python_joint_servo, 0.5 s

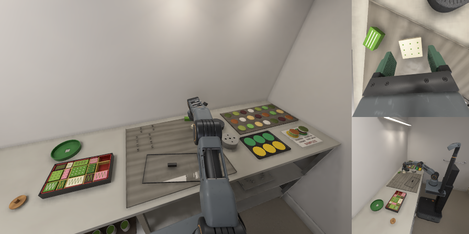R joints 17 59 49 -15 57 -132, 687 -233 86, 19 -28 -94, -85 -53 -1, 75. Torso joints 490. Base. Head -18 37. Camera 23 140 682, 76 -25 -60, -31 -95 0
arm.servo_j([0.296, 1.033, 0.857, -0.261, 0.995, -2.310])
arm.gripper.move(0.075)
torso.move(0.490)
base.move(0.000, 0.000, 0.000)
head.move(-0.314, 0.646)

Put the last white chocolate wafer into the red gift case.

arm.servo_j([0.309, 1.130, 0.766, -0.261, 0.988, -2.313])
arm.gripper.move(0.072)
